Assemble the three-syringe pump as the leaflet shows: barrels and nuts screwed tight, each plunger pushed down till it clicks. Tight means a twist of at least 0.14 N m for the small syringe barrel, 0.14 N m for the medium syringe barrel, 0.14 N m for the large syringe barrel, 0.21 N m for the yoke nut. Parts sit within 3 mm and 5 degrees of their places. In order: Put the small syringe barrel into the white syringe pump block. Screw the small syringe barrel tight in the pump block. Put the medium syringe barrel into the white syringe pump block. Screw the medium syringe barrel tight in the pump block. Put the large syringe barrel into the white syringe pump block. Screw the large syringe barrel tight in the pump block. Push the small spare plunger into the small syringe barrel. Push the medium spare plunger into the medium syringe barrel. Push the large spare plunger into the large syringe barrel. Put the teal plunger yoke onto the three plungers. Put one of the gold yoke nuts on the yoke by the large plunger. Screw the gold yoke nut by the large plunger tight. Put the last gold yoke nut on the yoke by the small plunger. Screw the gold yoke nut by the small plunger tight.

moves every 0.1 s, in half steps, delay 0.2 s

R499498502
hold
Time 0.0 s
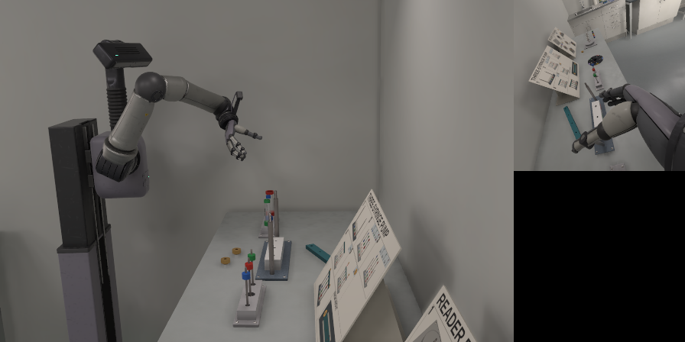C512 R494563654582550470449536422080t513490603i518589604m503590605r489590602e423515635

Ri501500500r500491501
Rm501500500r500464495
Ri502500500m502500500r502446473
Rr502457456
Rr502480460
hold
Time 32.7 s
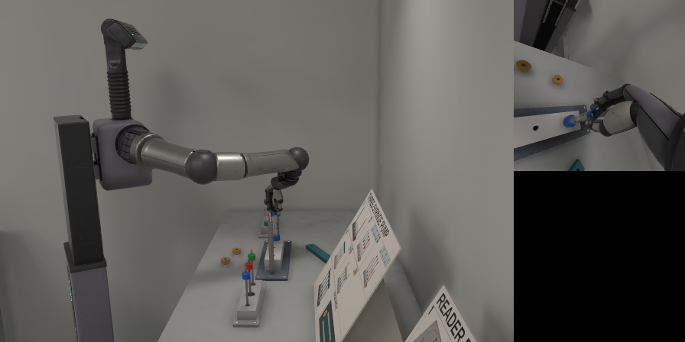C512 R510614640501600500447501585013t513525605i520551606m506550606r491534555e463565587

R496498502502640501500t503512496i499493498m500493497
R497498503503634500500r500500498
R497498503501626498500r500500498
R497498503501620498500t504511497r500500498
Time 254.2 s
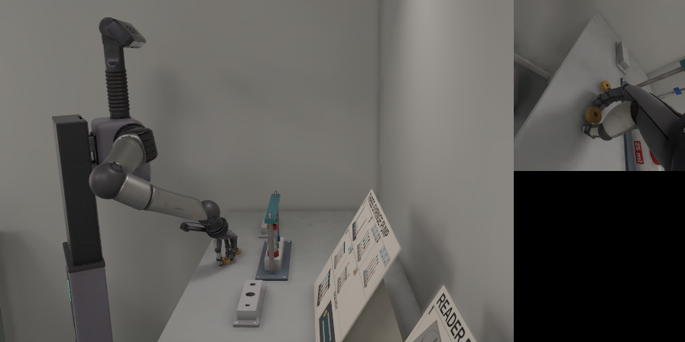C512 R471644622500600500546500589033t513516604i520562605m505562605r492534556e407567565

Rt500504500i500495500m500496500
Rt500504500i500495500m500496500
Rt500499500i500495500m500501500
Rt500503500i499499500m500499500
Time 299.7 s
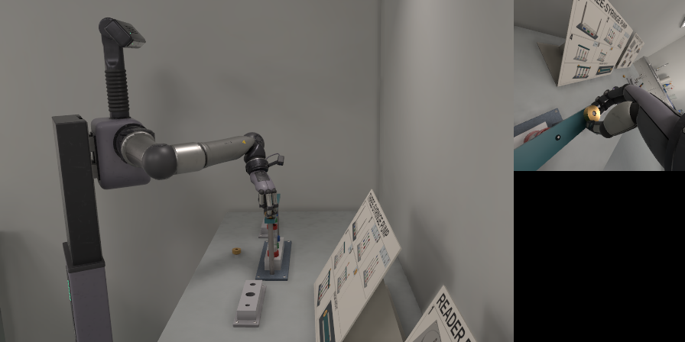C512 R505601594500600499528499404019t509523604i520556606m504554605r492535548e439557570

R503500503
R500500503500500500500
hold
hold
hold
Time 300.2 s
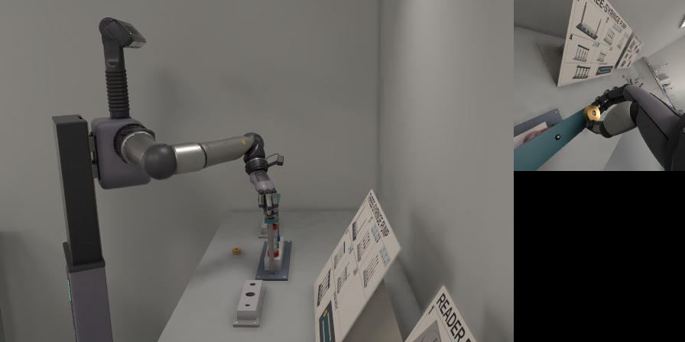C512 R505601594501600499528499404019t510523604i520556606m504553605r492536547e439557570

Rt508512497i498492498m500497499r500501500
Rt503504499i499497499m500499499r500501500
Rt500499500i500501500m500501500r500499500
Rt500498500i500502500m500502500r500499500
Rt501497500i500503500m500503500
Rt501496500i500504500m500504500
Rt502495500i500504500m500506500r500499503
R499498502t502497500r500499504
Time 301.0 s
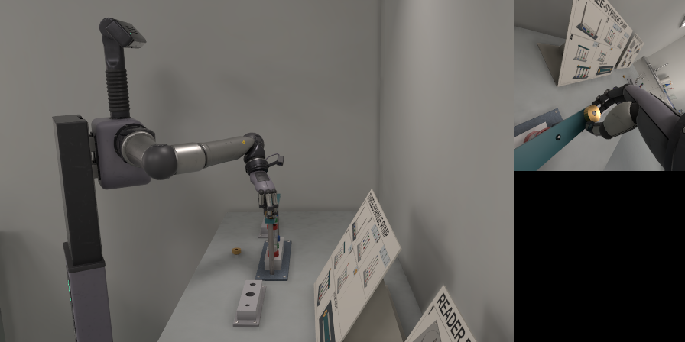C512 R505601594501600499528499404025t510520604i520559606m504556605r492535547e439557570

Rm501503500r500499506
Rr500499505
R500498503500496500500t501500500r500500504
R503498503502470501500
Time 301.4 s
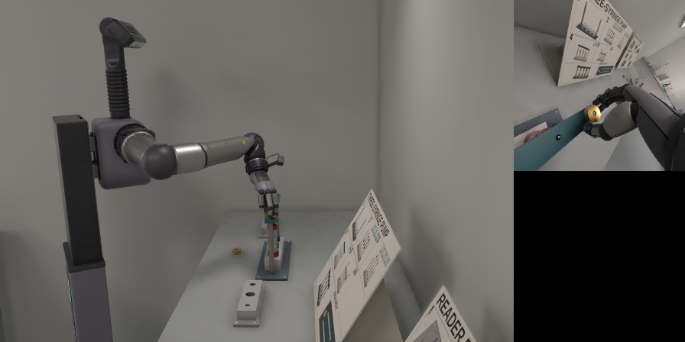C512 R505601594501600499528499404033t511517604i520563606m505561605r492534552e439557570

R503498503502436501500
R502498501502408501500
R499498502500394500500
R499496502500390500500
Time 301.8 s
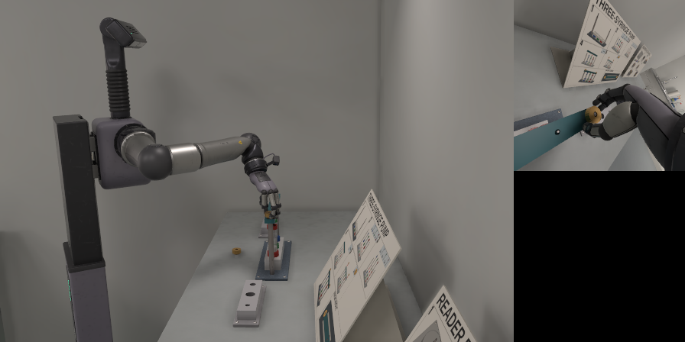C512 R506601594500600500547500412033t512517604i520563606m505562605r492534555e436557569

R500496503498394499500
R500496503494422500500
R502498504489456504500
R502498507481482507500
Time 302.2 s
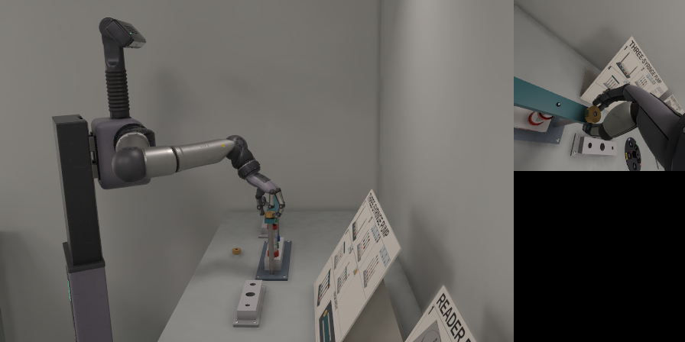C512 R506601594499600500589501455033t512517604i520563606m505562605r492534555e421557565

R503500508472494511500
R502500510465498512500
R501500508463500513500
R501500508463500513500
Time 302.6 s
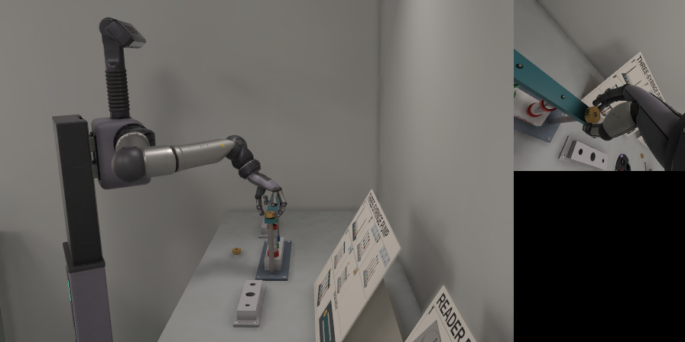C512 R506601594496599488594500467033t512517604i520563606m505562605r492534555e421557565

R501500508465500512500
R502500507472500511500
R500500506479500506500
hold
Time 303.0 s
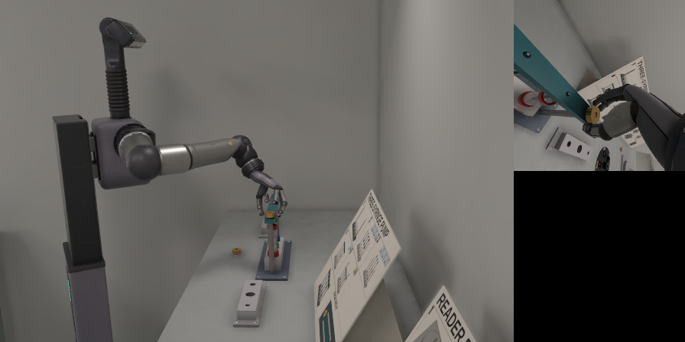C512 R506601595489594468594500467033t512517604i520563606m505562605r492534555e430557567

hold
hold
R500498503499500502500
hold
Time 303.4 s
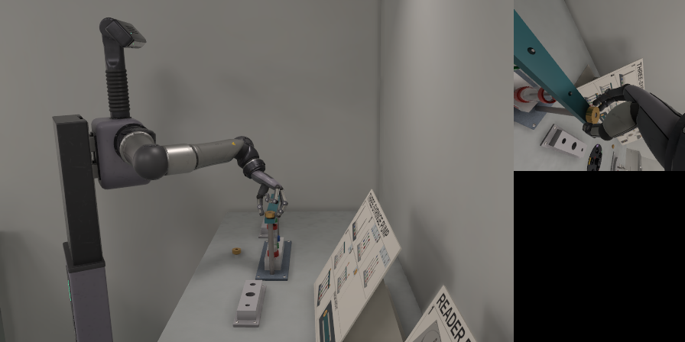C512 R506601595487592462594500467033t512517604i520563606m505562605r492534555e433557568

hold
R499498502
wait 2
Rt500505500i500493499m500496500
hold
R502498501m500496500
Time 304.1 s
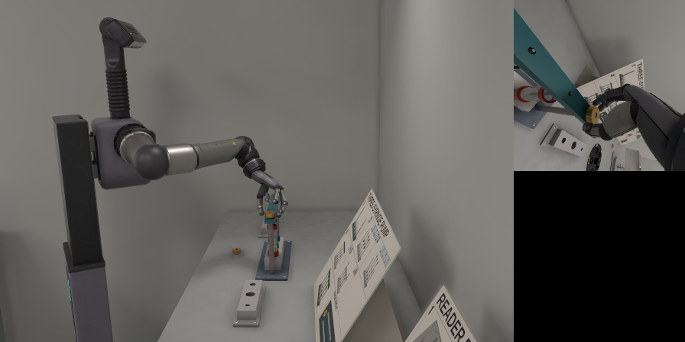C512 R506601595486591461594500467033t512517604i520563606m505562605r492534555e434557568

Rt500504500i500495500m500496500
Rt500499500i499501500m500496500
Rt500501500i499500500m500501500
Rt501512497i499495498m500496498r500500499
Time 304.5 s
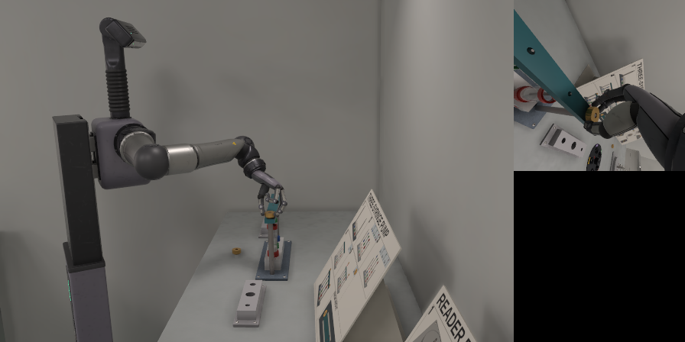C512 R506601595486591462594500467023t512520605i521556605m505557605r492534555e434557568

Rt503524492i499489497m500491496r500500497
Rt503528490i498487496m499488495
Rt503527490i498487496
Rt503527489i498486496m499487495r500500498
Rt504529488i498485495m500487495r500500498
R500498500500508500500t504530487m500486494r500500498
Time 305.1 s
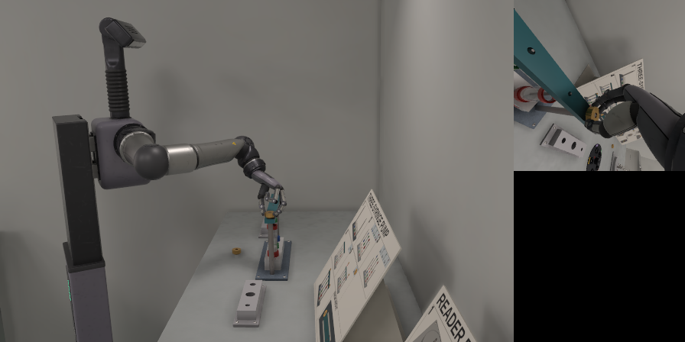C512 R506601595486591462594500467020t512523604i520555605m504556604r492534552e434557568

R500498500500520500500r500500498
R501498498500532500500r500500498
R501498498500538500500
R501498498498540499500r500501498
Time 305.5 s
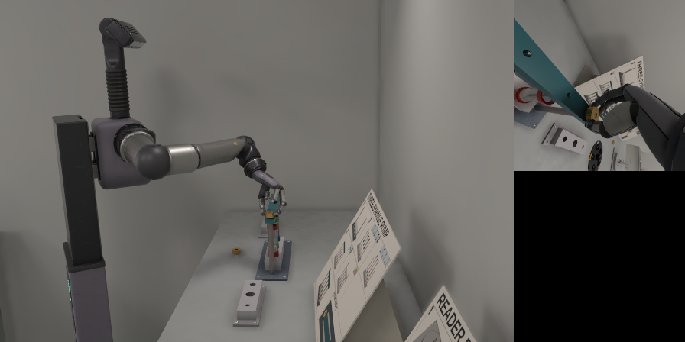C512 R506601595484591463592500461020t512523604i520555605m505555605r492534550e435557568

R500498497498542499500
R500498497499538502500
Rt509531486r499501499
hold
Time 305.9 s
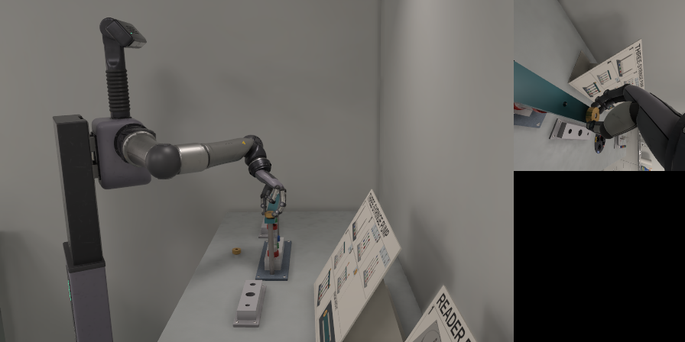C512 R506601595477591467581500442019t508523604i520554605m505555604r492535548e440557571

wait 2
Rt510531487i497485495m500488495
hold
Rt506518495i498491498m500493498
Rt500502500i500499500m500499500
Rt500499500i500501500m500501500
Rt500498500i500502500m500503500
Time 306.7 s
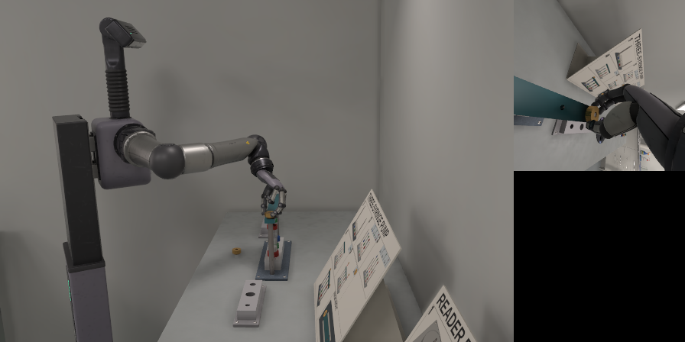C512 R506601594474591469577500436020t509522604i520555605m504554605r491536547e443557572

Rt500498499i500504499m500504499
Rt501494500i500506500m500506500r500499502
Rt503495500r500499504
Rt503498501i500502501m501503501r501498505
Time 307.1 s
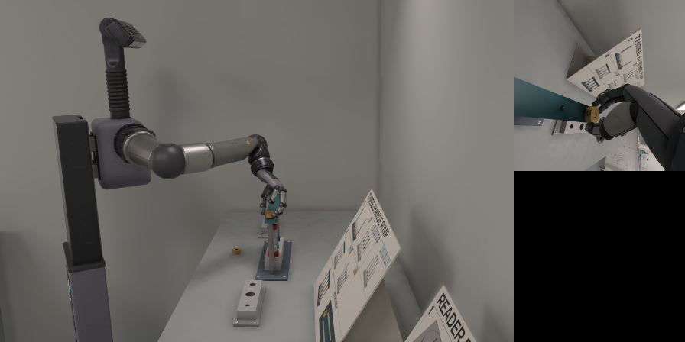C512 R506601594473591469577500436026t509519604i520558605m504558604r491536547e443557572

Rt503500500r501499505
Rr500499504
Rt501501500r500500503
Rr500500502
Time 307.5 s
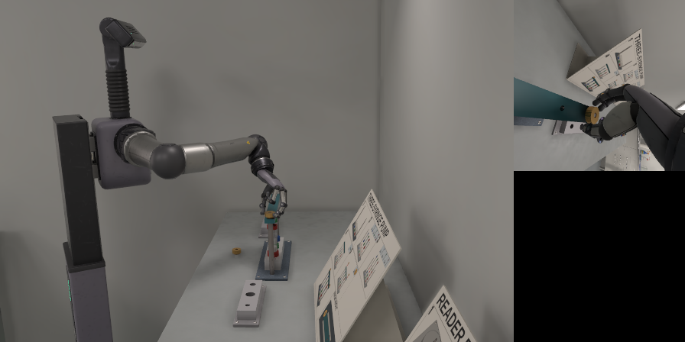C512 R506601594473591469577500436033t512516605i520562606m505562605r492534553e443557572

hold
Rr500500501
hold
R499498502498494499500
R497498503498486499500
R497498503500474500500
R497500503500466500500
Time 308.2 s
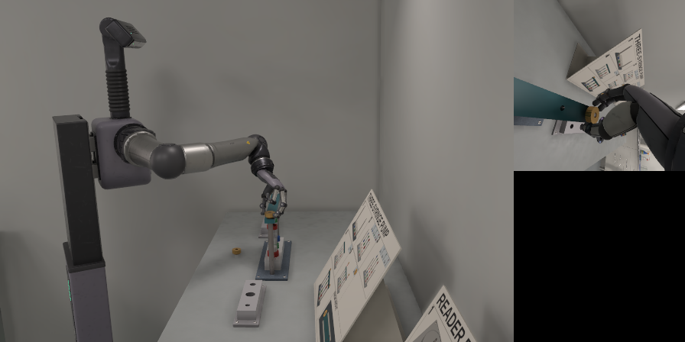C512 R506601594474591469577500436033t512517605i520562606m505562605r492534555e443557572

R497500503500460500500
R496500505501456498500
R496498505501456498500
R496498502500458500500
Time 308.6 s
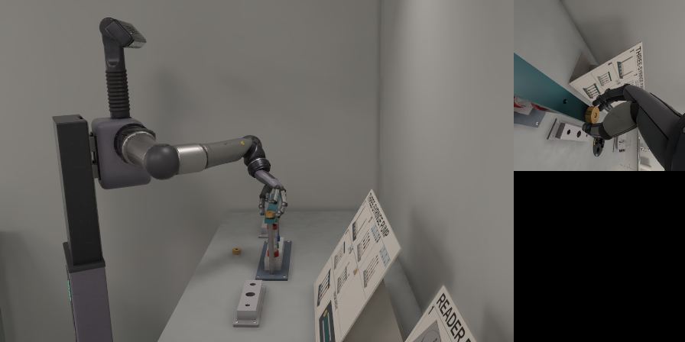C512 R506601594479591464587500450032t512517605i520562606m505562605r492534555e439557570

R497498503500466500500e464492490
R497498503500474500500
R499498502500484500500
hold
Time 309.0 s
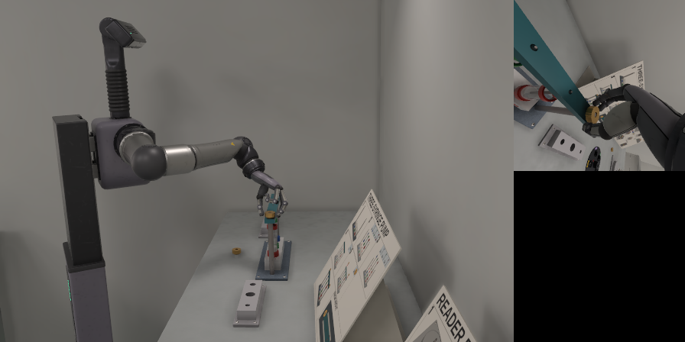C512 R506601595489591461596500472032t512517605i520562606m505562605r492534555e432557567

hold
hold
hold
hold
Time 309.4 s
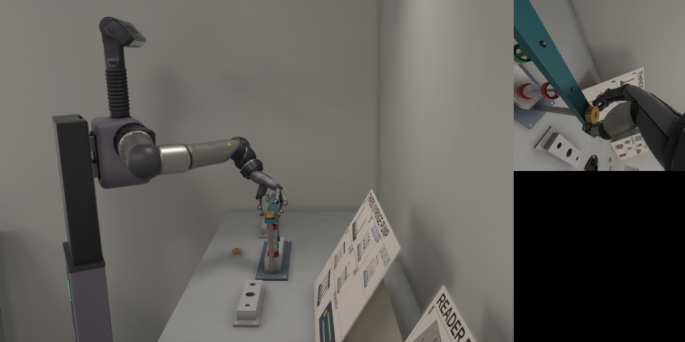C512 R506601594491591460598500479032t512517605i520562606m505562605r492534555e430556567

hold
R499498504t500506500i500494500m500495500
R500498506
Ri499493500m500495500
R502500504500502500500t500501500m500495500
R500500503500510500500t500502499i499497499m500499499
R500500503500520500500t502514496i499493498m500495498r500500499
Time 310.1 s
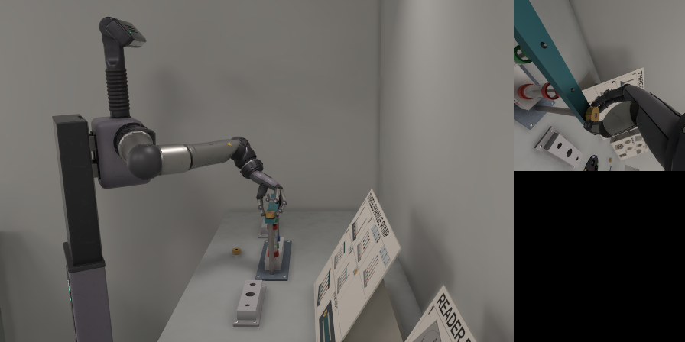C512 R506601595491591460598500479024t512520605i520556606m505558605r492534555e430556567

R500498500500528500500t503526491i499488496m500490496r500500497
R502498501500530500500t504532487i498483494m499485494
R502498501500530500500
R502498501500530500500t505531487i497483494r500500498
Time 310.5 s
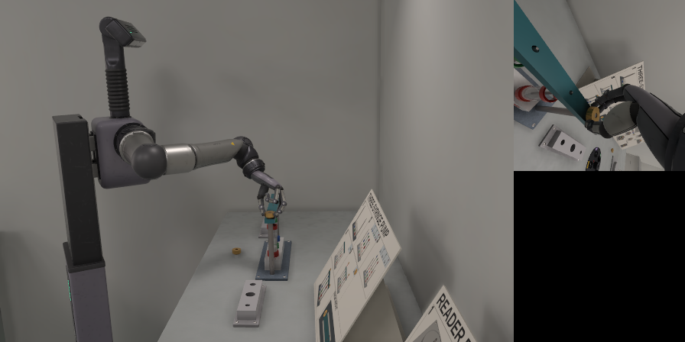C512 R506601595487591462595500468020t512522604i521555605m506556605r492534554e433556568

R500498500500522500500i497484494r500500498
Rt508532486r500500498
hold
Rr500500498
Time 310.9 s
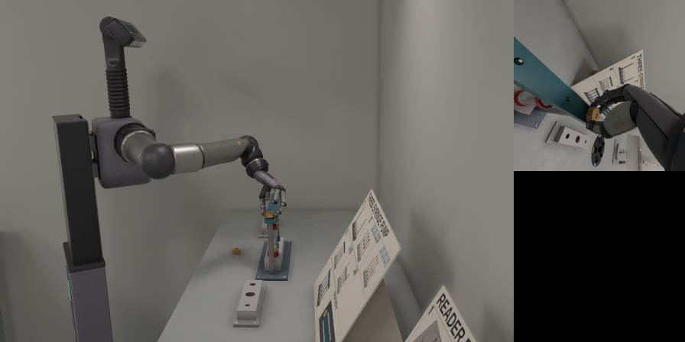C512 R506601595482592464589500455019t509523604i521553605m504555605r492534551e437557569

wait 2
R498498499499512502500t510532486r500501498
R498498499499520502500
hold
R498498499500512500500
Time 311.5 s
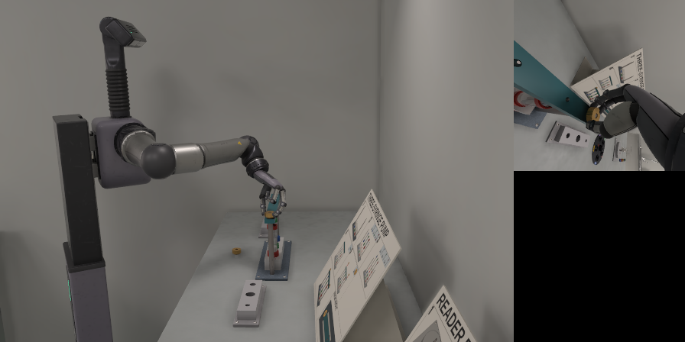C512 R506601595481591464588500453019t509523604i521553605m504555605r492534549e438557570

Rt511532485r500501499
hold
hold
R497498497499512502500
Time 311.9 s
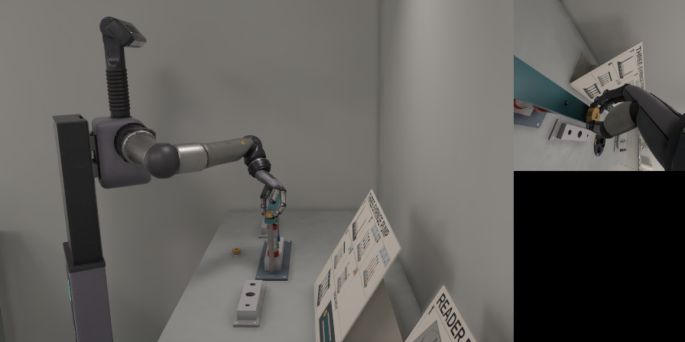C512 R506601595478591466585500447019t509523604i521553605m504555605r492535547e440557570

R497498497499520502500
R497498497500520500500t512532485i496484494m500486494
hold
hold
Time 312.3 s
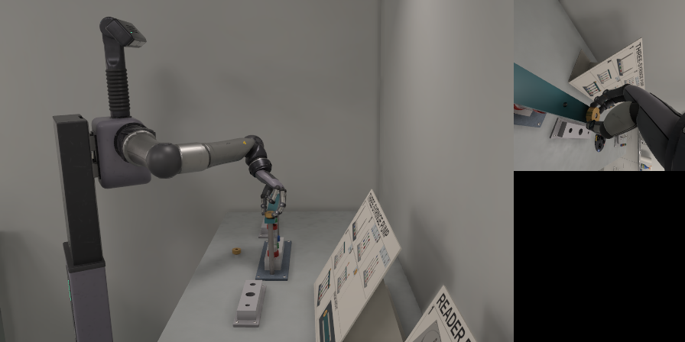C512 R506601595476591467581500442019t509523604i522553605m505555605r492536547e441557571

Rt514533485
R496498499499504502500
hold
hold
hold
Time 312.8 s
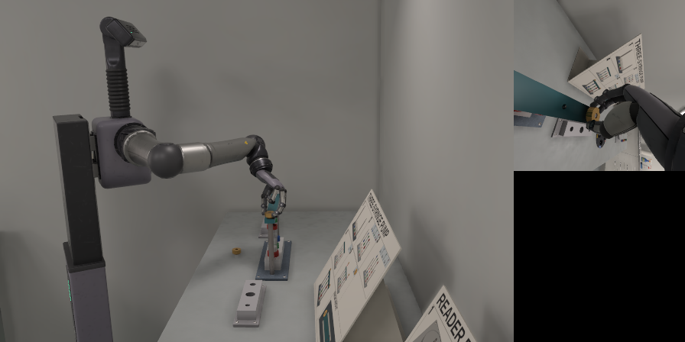C512 R506601595476592468580500440019t509523604i522553605m505556605r492536547e442557571

R496498499500500500500t504530486m499484493
Rt496522490i496484493m500483491
Rt493517493i496485494
R493498499498500499500
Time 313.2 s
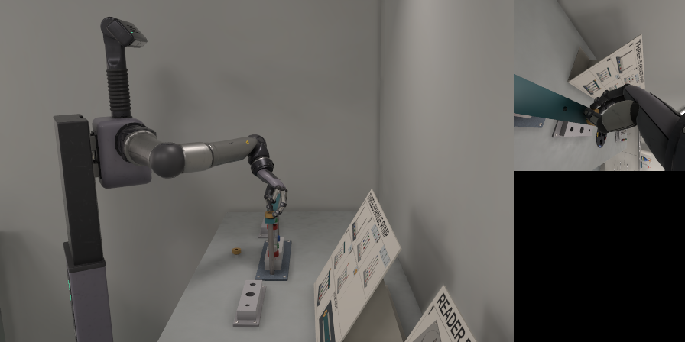C512 R507601595475592468580501439007t525533601i521551605m504555605r492536547e442557572

Rt496511496i499491497m499490496
Rt500503499i501499500m499499500
Rt501500499i501502500m499502500
Rt500498500i500503500m499503500
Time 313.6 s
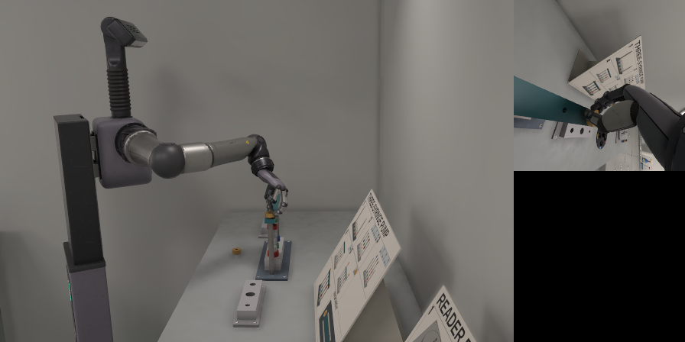C512 R507601595476592468580500440007t524532602i520550604m506555605r492536547e442557572

Rt499496501i500503500m499503500
Rt497491502i500506500m499505500r500499501
Rt492485503i500508500m500506500r500499504
R496500499t491482503i499507500m500502500r500500505
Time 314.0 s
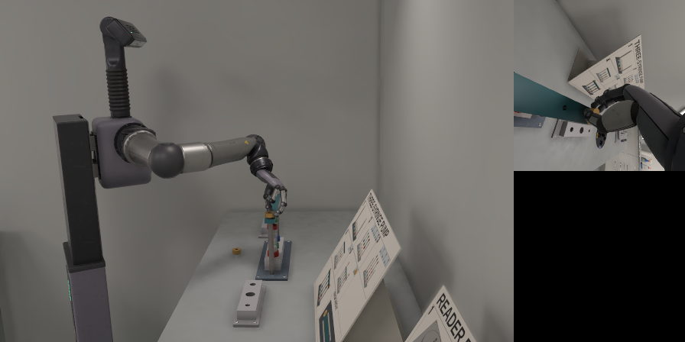C512 R506600595476592468580500440013t526531601i521555605m505559605r492536547e442557572

Rt488484502i499503500r500500506
Rt491493500r500499505
Rt495501500
Rt499504500r500499502
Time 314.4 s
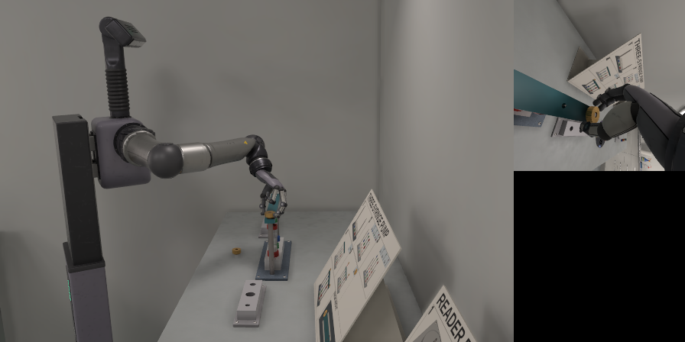C512 R506601595476592468580500439037t515513605i520562605m505562605r492535553e442557571

hold
hold
R499478502500502500500e502510501
R498460506500500500500t500497500i500503500m500503500
R496454517505488497500
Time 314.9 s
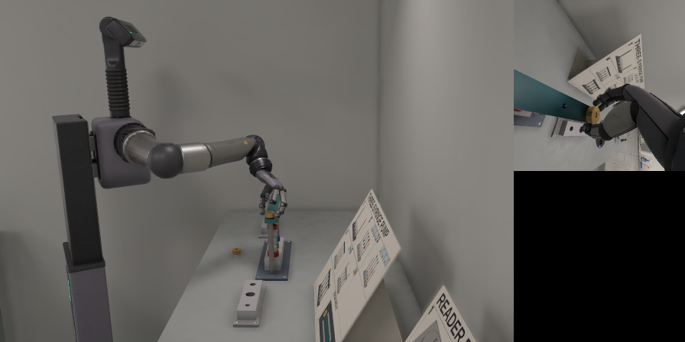C512 R506601595476592468580500440033t512516604i520562605m505562605r492534555e442557571

R494462532509474492500i500503500
R492472543515464489500
R492478549516460487500
R492480552516458487500
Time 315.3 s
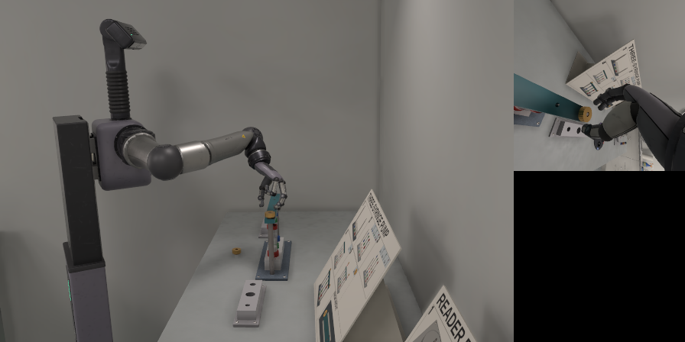C512 R506595597479593469583500444038t512514604i520565605m505565605r492534555e441558571

R492480552516458487500
R492480552517458486500
R492482552517458486500
R491486550517458486500
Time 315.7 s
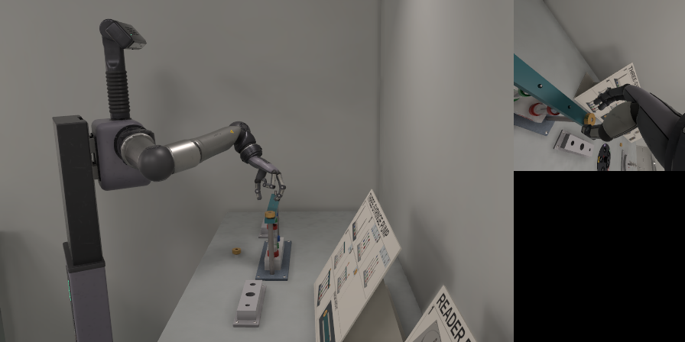C512 R505591605493596474594498465039t512513604i520565605m505565605r492534555e436558569

R491488547517458486500
R490494545517458486500
R489498543517458486500
R486504541516458487500
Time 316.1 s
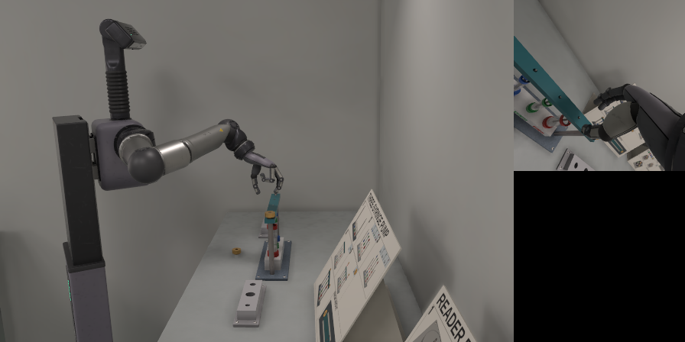C512 R504589613506598483599492488039t512513604i520565605m505565605r492534555e429559567

R483510541513458491500
R476524546508458497500
R471540549503456503500
R464562548501454508500
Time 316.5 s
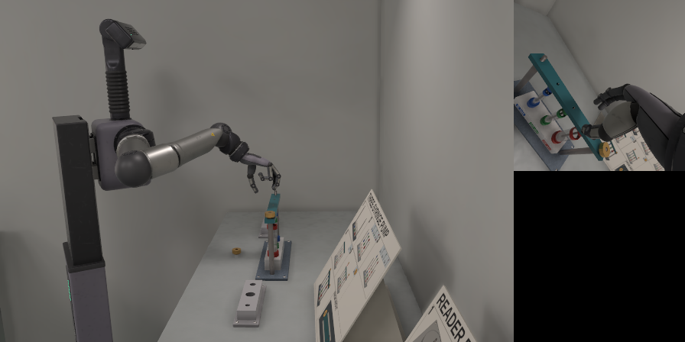C512 R503590620515599495598485511039t512513604i520565605m505565605r492534555e422560565

R459578544499454510500e484490497
R453588539499454510500
R451592535496454510500
R450594533496454510500
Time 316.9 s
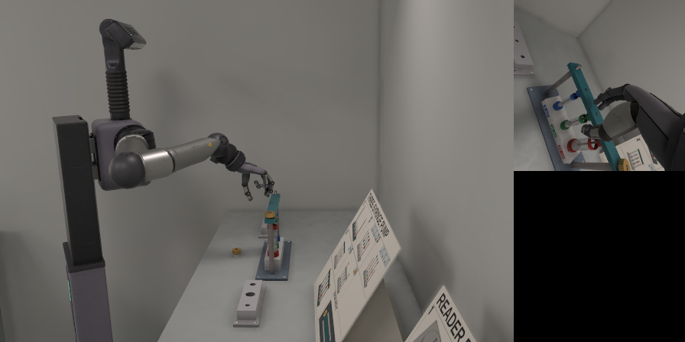C512 R497598628513599500593488536039t512513604i520565605m505565605r492534555e419561565

R450596533496454510500
R450598533496456510500
R451596535496456510500
R453592533496456510500
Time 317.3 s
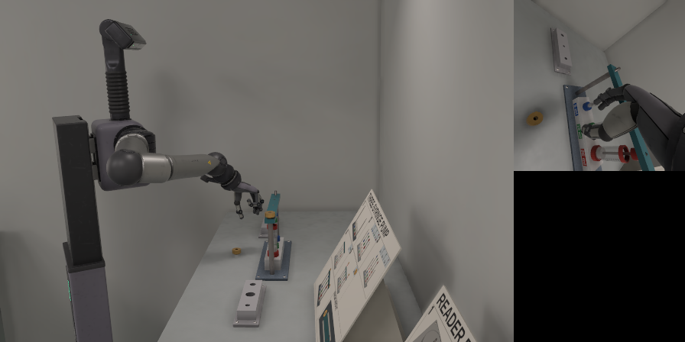C512 R489614634508600501581493559039t512513604i520565605m505565605r492534555e418559564

R458586530498460509500
R468574522499470507500
R481560513
R491538508
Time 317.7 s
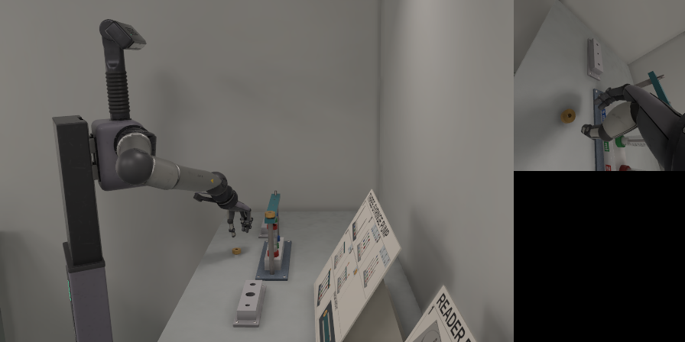C512 R481630639502600500564499577039t512513604i520565605m505565605r492534555e424559565

hold
hold
R499500502
hold
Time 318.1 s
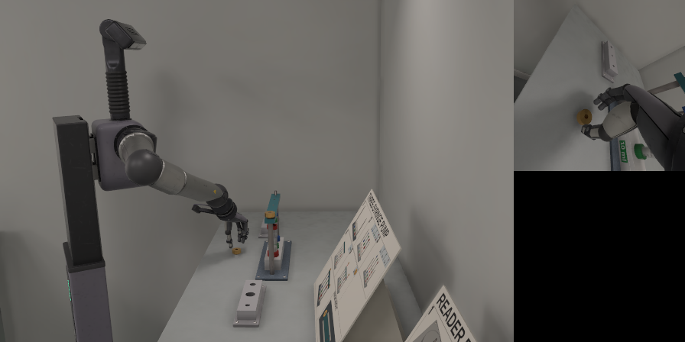C512 R479638641500600500558500582039t512513604i520565605m505565605r492534555e429560567

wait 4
R500512503
R502526504
R502534504
R500534503
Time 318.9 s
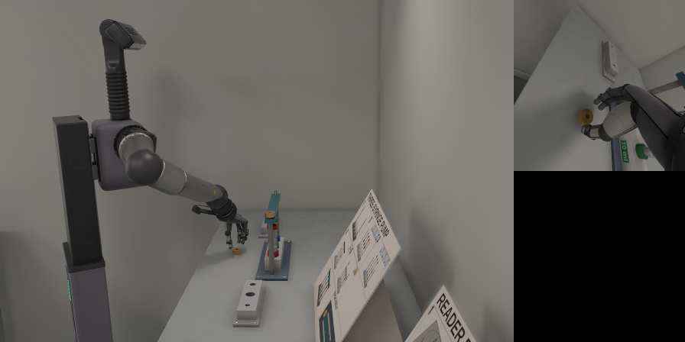C512 R479639641500600500558500581039t512513604i520565605m505565605r492534555e429560567

R499522502
hold
hold
Rt500505500i500496500m500496500
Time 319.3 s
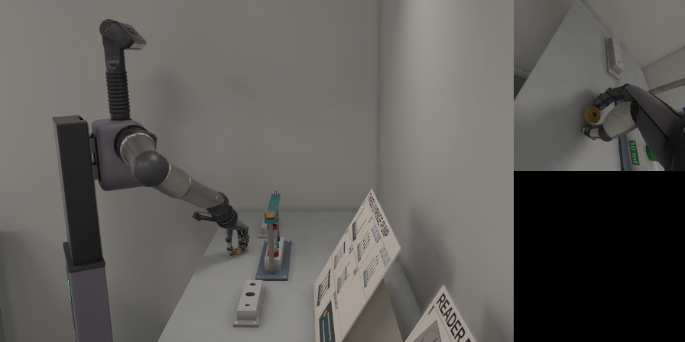C512 R479644641500600500558500582039t512513604i520565605m505565605r492534555e432561568

R500500503t500506500i500495500m500495500
hold
Rt500504500i500496500m500495500
Rt500504500i500496500m500495500
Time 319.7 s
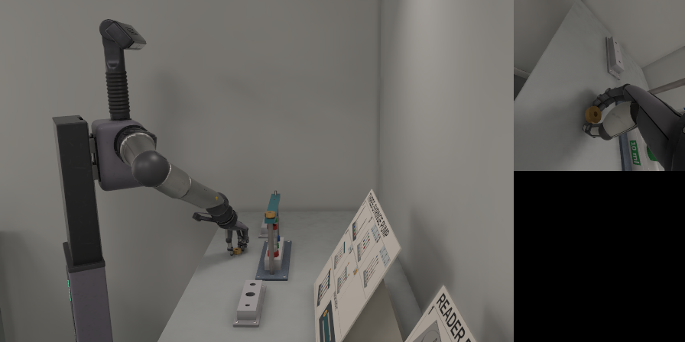C512 R479644641500600500558500582031t512518604i520562605m505561605r492534555e432561568

Rt500504500i500496500m500495500
Rt500504500i500496500m500495500
Rt500499500i500496500m501500500
Rt500501500i500501500m500499500
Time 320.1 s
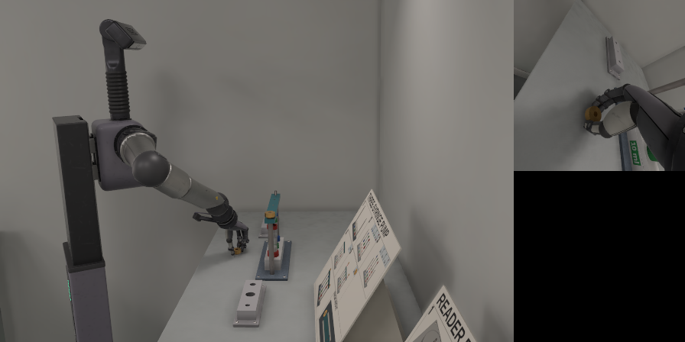C512 R479644641500600500558500582024t512521605i520557605m505557605r492534555e433561568

Rt501507499i500499500m500497499
Rt501512497i499498499m500495498r500500498
Ri499496499
Rt501511498i499494499m500494498r500500497
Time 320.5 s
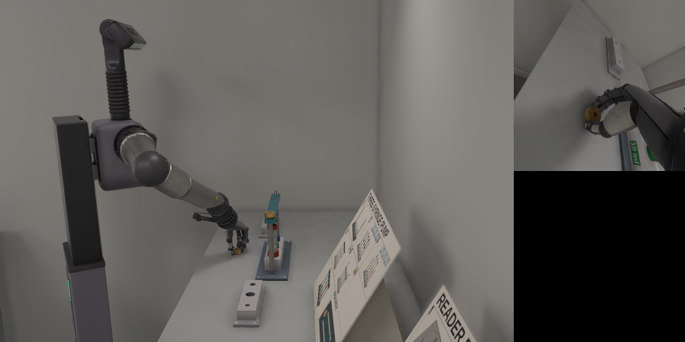C512 R479644641500600500558500582022t513521605i520557605m505556606r492534555e433561568

Rt501510498m500493498
Rr500500498
Rt501511497r500500498
hold
